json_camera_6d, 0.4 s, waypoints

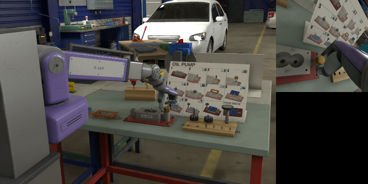R 143 80 1530, 2 97 25, 79 -17 59, 21, tips 15 20 122, 15 75 123, 6 36 85, -9 31 78, -18 32 69. Base. Camera 563, -3 -96 -27
{"arm": {"position": [0.143, 0.080, 1.530], "rotation": [-0.618, -0.184, 0.764, 0.786, -0.171, 0.595], "gripper": 0.021, "thumb": [0.015, 0.020, 0.122], "index": [0.015, 0.075, 0.123], "middle": [0.006, 0.036, 0.085], "ring": [-0.009, 0.031, 0.078], "little": [-0.018, 0.032, 0.069]}, "base": [0.000, 0.000, 0.000]}

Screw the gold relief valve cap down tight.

{"arm": {"position": [0.145, 0.079, 1.529], "rotation": [-0.999, 0.016, 0.041, 0.035, -0.265, 0.964], "gripper": 0.021, "thumb": [0.014, 0.019, 0.122], "index": [0.015, 0.075, 0.123], "middle": [0.006, 0.036, 0.086], "ring": [-0.009, 0.031, 0.077], "little": [-0.018, 0.032, 0.070]}, "base": [0.000, 0.000, 0.000]}
